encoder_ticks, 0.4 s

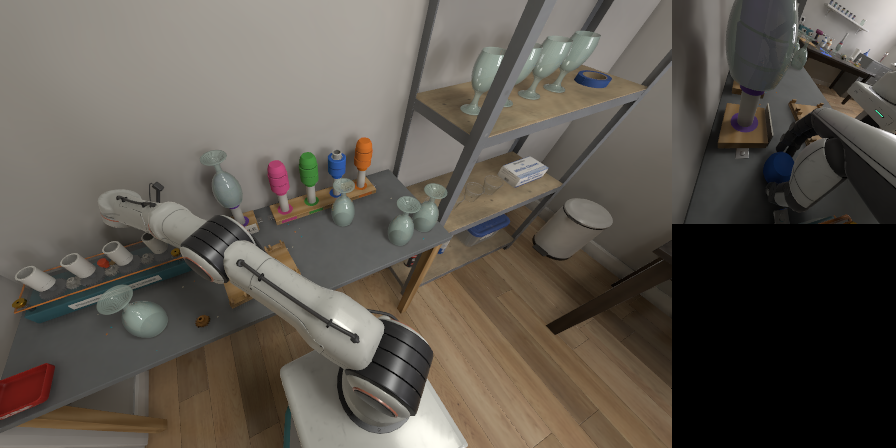R joints -34 69 40 -68 126 116, 669 272 26, 17 -10 -98, -51 -86 0, 56, tips 21 25 177, 34 101 178, 9 103 178, -14 57 94, -30 56 85. Torso joints 461. Base. Camera 12 125 763, 58 -28 -76, -44 -90 0
1656,2837,2504,1270,3481,3372,56,21,25,177,34,101,178,9,103,178,-14,57,94,-30,56,85,461,0,0,2048

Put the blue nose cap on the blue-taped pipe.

1655,2826,2506,1261,3496,3359,35,26,75,161,32,78,172,8,78,169,-14,57,88,-29,57,79,461,0,0,2048
